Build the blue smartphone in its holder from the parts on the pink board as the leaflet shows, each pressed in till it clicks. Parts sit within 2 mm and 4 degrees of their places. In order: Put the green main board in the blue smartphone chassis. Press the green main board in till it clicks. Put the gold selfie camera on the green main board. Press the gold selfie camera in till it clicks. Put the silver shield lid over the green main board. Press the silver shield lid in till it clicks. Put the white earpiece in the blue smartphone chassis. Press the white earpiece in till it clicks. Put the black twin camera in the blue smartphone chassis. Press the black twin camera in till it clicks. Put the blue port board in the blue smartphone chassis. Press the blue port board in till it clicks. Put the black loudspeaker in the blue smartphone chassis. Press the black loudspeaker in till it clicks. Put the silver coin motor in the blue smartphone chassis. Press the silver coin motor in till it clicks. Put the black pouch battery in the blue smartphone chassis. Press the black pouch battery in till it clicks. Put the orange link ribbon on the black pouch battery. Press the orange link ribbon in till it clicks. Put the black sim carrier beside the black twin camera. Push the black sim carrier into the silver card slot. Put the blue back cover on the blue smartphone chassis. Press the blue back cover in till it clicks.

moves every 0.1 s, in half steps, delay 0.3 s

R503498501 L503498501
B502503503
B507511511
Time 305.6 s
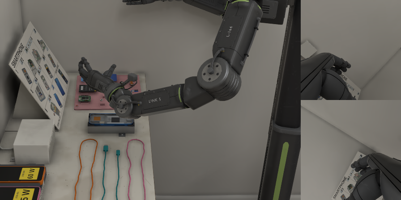C528 R486639722440490421421525557080t513490603i518589604m503590605r489590602l476588586e603659737 L461664612493483598597523511080t513510603i518411604m503411605r489410602l476412586e547644549

B514522522
B521533533
R492500486 B527543542
B531551549
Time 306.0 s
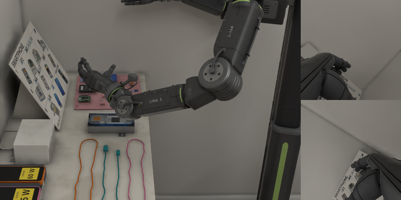C528 R479639714443489418419525553080t513490603i518589604m503590605r489590602l476588586e596659734 L459663603489483598596523515080t513510603i518411604m503411605r489410602l476412586e547644544

B533556553
B534558556
B533557555
B532554552
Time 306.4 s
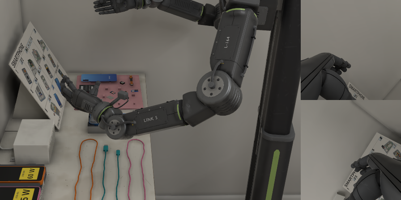C528 R452640676455490411413525541080t513490603i518589604m503590605r489590602l476588586e569659715 L448664563475483595593522528080t513510603i518411604m503411605r489410602l476412586e545644521

B529548547
B524540540
B518530530
B512519519
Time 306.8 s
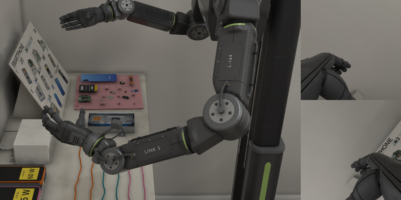C528 R433639635468490406407525528080t513490603i518589604m503590605r489590602l476588586e542659691 L445664523462483591588522542080t513510603i518411604m503411605r489410602l476412586e547644495

L507494510
hold
hold
hold
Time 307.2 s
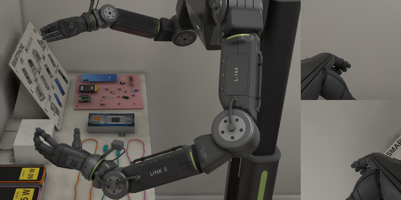C528 R428639622473490404406525524080t513490603i518589604m503590605r489590602l476588586e532659680 L446664511457483589586522546080t513510603i518411604m503411605r489410602l476412586e549644485

hold
hold
hold
hold
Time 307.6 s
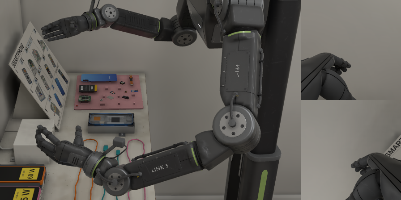C528 R428639624473490404406525524080t513490603i518589604m503590605r489590602l476588586e532659680 L446663512458483589586523545080t513510603i518411604m503411605r489410602l476412586e548644485

hold
hold
hold
hold
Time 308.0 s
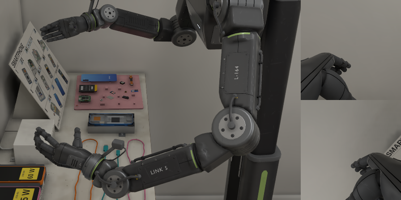C528 R428639623473490404406525524080t513490603i518589604m503590605r489590602l476588586e532659680 L446664512458483589586523546080t513510603i518411604m503411605r489410602l476412586e549644485

R502500500 L502500500
R502510502e500512500 L502510500e500512500
R504526502e500528500 L502526502e500528500
R502546502e500544500 L502546502e498546502
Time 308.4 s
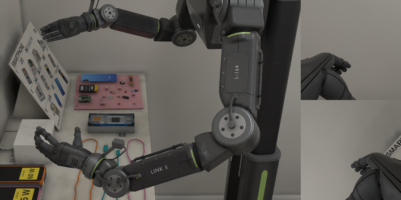C528 R428639623473490404406525524080t513490603i518589604m503590605r489590602l476588586e532659680 L445664512458483589586522546080t513510603i518411604m503411605r489410602l476412586e548644485

R502560502e500552500 L502560502e496556504
R500564500e500554500 L502564500e496558504
R502562500e500554500 L502560500e496558502
R502548502e498554500 L502548500e500552498
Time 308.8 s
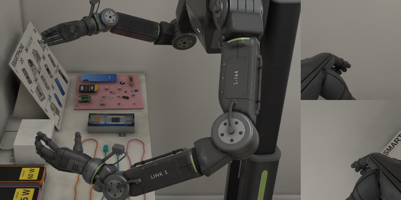C528 R428646623473490404406525524080t513490603i518589604m503590605r489590602l476588586e532665680 L446670512458483589586523545080t513510603i518411604m503411605r489410602l476412586e548650486

R504530502e496546498 L502528502e504540494
L502512502
hold
hold
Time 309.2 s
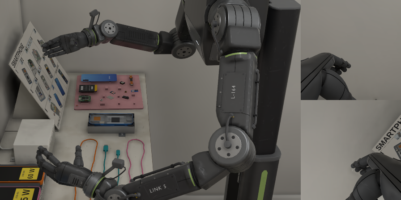C528 R428655623473490404406525524080t513490603i518589604m503590605r489590602l476588586e532673680 L446679512458483589586523546080t513510603i518411604m503411605r489410602l476412586e548658485

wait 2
Ri499500500m500489500r500496501
Ri497500500m500467492r500476499l501487505
Ri496500500m501453473r501450481l504461502
Ri496500500m502462461r502452459l506448481
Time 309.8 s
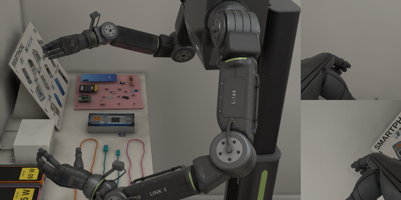C528 R428655623473490404406525524080t513490603i518589604m503589605r489590602l476588586e532675680 L446679512458483589586523546080t513510603i518411604m503411605r489410602l476412586e549659485

Rm502482468r502473457l504462461
Rr501494474l502485465
Rm500499495l500499484
Rm500500498
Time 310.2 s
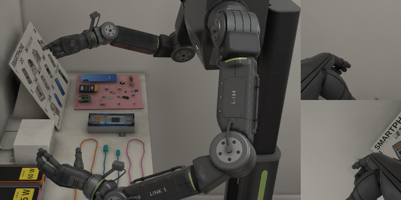C528 R428655623473490404406525524061t513490603i513589604m505537568r491534565l482533569e532675680 L446679512458483589586523546080t513510603i518411604m503411605r489410602l476412586e549659485

R502498506502500500500r500500499l501500498
R505498518510496500500
R508498534518494499500t500504501i500492500l500501498
R510498550528490499500t500508500i500486493
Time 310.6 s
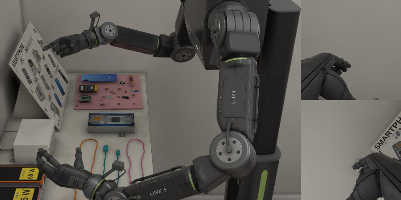C528 R428655623473490404406525524061t513489603i513589604m505537563r491534556l482532552e532675680 L446679512458483589586522546080t513510603i518411604m503411605r489410602l476412586e549659485

R513498563536488498500t500511496i500485488
R516502575544484498500t500512490i501489488
R518510585552482498500t500512488i501490494
R520520593558480499500t500512491i500496498
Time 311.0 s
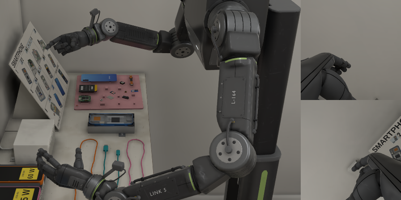C528 R430655630477503403405523523044t513498603i513573598m505537562r491534556l482533550e531670689 L446679512458483589586523546080t513510603i518411604m503411605r489410602l476412586e549659485

R521530599562478499500i500496499
R521542603564476501500t500502498i500498500
R521552605566476503500t500503499
R521566603566476505500t500504499i500496499m500500499r500500499
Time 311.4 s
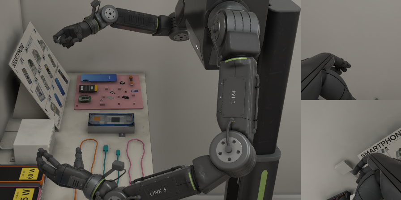C528 R433659644487533406403517519025t513513591i513565591m505537562r491534556l482533550e532657703 L446679512458483589586523546080t513510603i518411604m503411605r489410602l476412586e548659485

R523578601566478505500t500499500i500499500m500499500
R525590601566478507500t500501500i500497500
R525598599564478507500t501500500i500502500
R524606595562478509500
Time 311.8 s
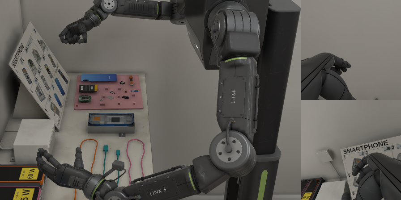C528 R436670662497564423401509511021t513515590i514562591m505537562r491534555l482533550e533648710 L446679512458483589586523546080t513510603i518411604m503411605r489410602l476412586e548659485

R522612589560480509500i500502500m500501500
R520612583555482509500
R519606571548484508500
R517600557538486506500
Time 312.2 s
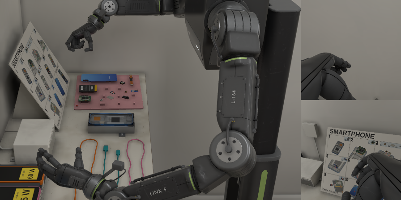C528 R439688678501587450400502501021t514516590i514563591m505536562r491534555l482533550e536645712 L446679512458483589586523546080t513510603i518411604m503411605r489410602l476412586e548659485

R512592541528490505500
R509582526518494505500
R507570514
R504554506
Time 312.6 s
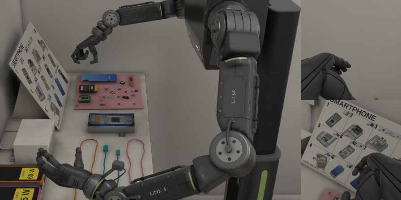C528 R442705690501596471400498493022t514515590i514563591m505537562r491534555l482533550e537647711 L446679512458483589586523546080t513510603i518411604m503411605r489410602l476412586e548659485

R502540502
R502522500502500500500
hold
R502502498
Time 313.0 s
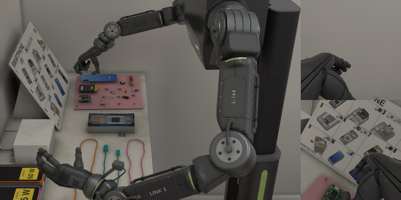C528 R442715691500597475400497491022t514515590i514563591m505537562r491534555l482533550e536651708 L445679512458483589586523546080t513510603i518411604m503411605r489410602l476412586e548659485

hold
hold
hold
hold
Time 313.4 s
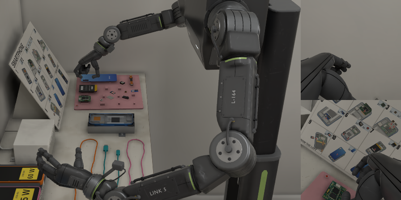C528 R442717691500597476400497491022t514515590i514563591m505537562r491534555l482533550e536652707 L446679512458483589586523546080t513510603i518411604m503411605r489410602l476412586e548659485

R502498500
R504496502
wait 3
R496510506
R490522510500502502500
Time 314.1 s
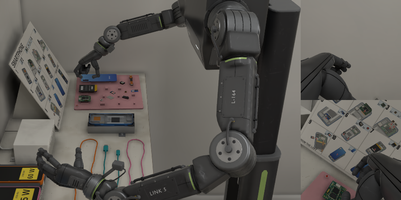C528 R442716692500597476400497491022t514515590i514563591m505537562r491534555l482533550e536652708 L446679512458483589586523546080t513510603i518411604m503411605r489410602l476412586e548659485

R487538515
R487548515
R490552510
R496550504
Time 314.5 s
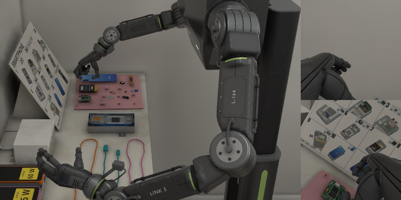C528 R441720693499597476400497492022t514515590i514563591m505537562r491534555l482533550e535654706 L446679512458483589586523546080t513510603i518411604m503411605r489410602l476412586e548659485

R500540502
R502532500
R502520500
hold
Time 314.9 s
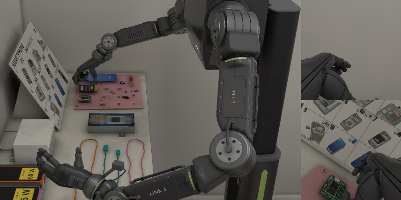C528 R440728694499597476400497492022t514515590i514563591m505537562r491534555l482533550e532658702 L445679512458483589586523546080t513510603i518411604m503411605r489410602l476412586e548659485

hold
hold
hold
R504502492
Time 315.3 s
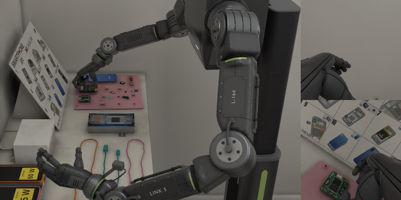C528 R440730694499597476400497492022t514515590i514563591m505537562r491534555l482533550e531660701 L446679512458483589586523546080t513510603i518411604m503411605r489410602l476412586e549659485

R505508484
R505518480
R505524482
R503524488
R502520494
R502512498500502500500
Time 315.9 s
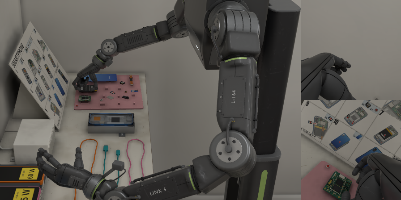C528 R440732692499597476400497492022t514515590i514563591m505537562r491534555l482533550e531661699 L446679512458483589586523546080t513510603i518411604m503411605r489410602l476412586e548659485

hold
R502502500
R502500500500500500500
hold
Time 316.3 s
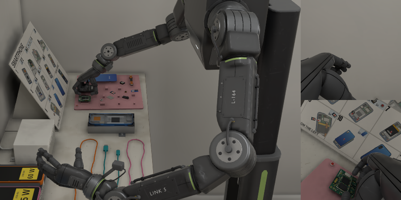C528 R440735691499597476400497493022t514515590i514563591m505537562r491534555l482533550e530662698 L445679512458483589586523546080t513510603i518411604m503411605r489410602l476412586e548659485

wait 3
R502500502
R502502500
R502504500
R502504500
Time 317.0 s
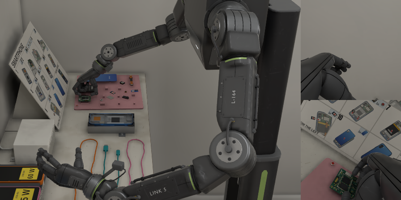C528 R440736691499597476400497493022t514515590i514563591m505537562r491534555l482533550e530662698 L446679512458483589586523546080t513510603i518411604m503411605r489410602l476412586e548659485

R502504500
R502504500
R502504500
R502504500
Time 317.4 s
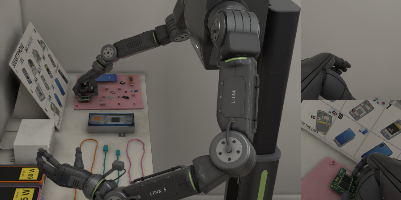C528 R440737691499597476400497493022t514515590i514563591m505537562r491534555l482533550e530663697 L446679512458483589586523546080t513510603i518411604m503411605r489410602l476412586e548659485

R502504500
R502504500
R502504500
R502504500t500505500i500495500
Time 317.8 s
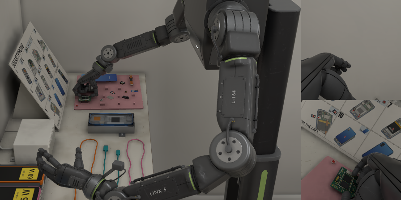C528 R440737691499597476400497493022t514515590i514563591m505537562r491534555l482533550e530663697 L446679512458483589586523546080t513510603i518411604m503411605r489410602l476412586e548659485

hold
Rt499500500
Rt500501499i500499500
R500504500t500503499i500498500m500500498r500500498l501500498
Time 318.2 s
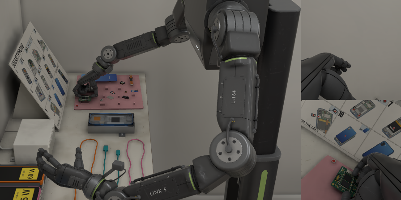C528 R440738691499597476400497493020t514517591i514561591m505537562r491534555l482533550e530663697 L446679512458483589586523546080t513510603i518411604m503411605r489410602l476412586e548659485

Ri500499500m500500497
R502504500t500503499r500500498
Rm500500497r500501498l500500498
hold
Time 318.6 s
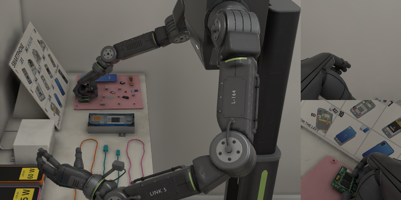C528 R440738691498597476400497493020t514516591i514561591m505537560r492534553l482533548e529664696 L446679512458483589586523546080t513510603i518411604m503411605r489410602l476412586e548659485

R502502500
hold
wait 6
R502500500500500500500
hold
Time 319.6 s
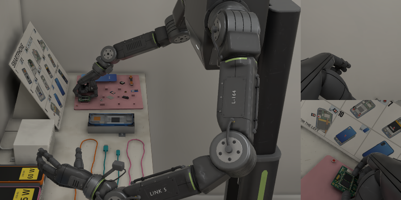C528 R440738691498597476400497493020t514517591i514561591m505537558r492535552l482533547e529664696 L446679512458483589586523546080t513510603i518411604m503411605r489410602l476412586e548660485

hold
hold
R502500500
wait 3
Rt500501500r500500499
Ri500499500r500500499
Rt500499500i500501500r500500501
Rt500498500i500502500r500500501
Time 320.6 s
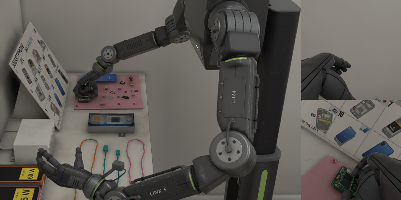C528 R440738691498597476400496493020t514517591i514562591m505537558r492535552l482533547e530663697 L446679512458483589586523546080t513510603i518411604m503411605r489410602l476412586e548659485

Rt500497500i500503500
hold
R500496502
R500484506i500502501
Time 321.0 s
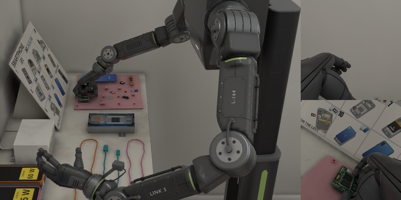C528 R440738691498597476400497493022t514515591i514563591m505537558r492534552l482533547e530663697 L446679512458483589586523546080t513510603i518411604m503411605r489410602l476412586e548659485

R501470514i499502501
R501464518i499500500m500500501r500500501l500500501
R501466520m500500503r500500502
R501476512t499500500m500500503l500500501
